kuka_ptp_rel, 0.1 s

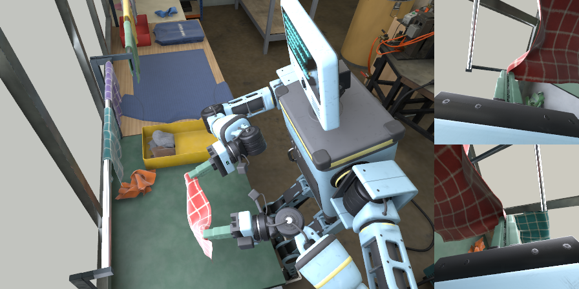R joints 93 4 -65 118 6 -103 -23, 509 64 370, 93 22 -30, 31 0 95, 2. L joints 116 75 -83 142 33 -59 -14, 503 256 370, 94 -20 -29, -30 0 -95, 2. Torso joints 446. Base. Camera 564 574 1086, -16 -64 -75, -97 22 2

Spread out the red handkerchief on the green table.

R: GRIP(0.0)
L: GRIP(0.0)
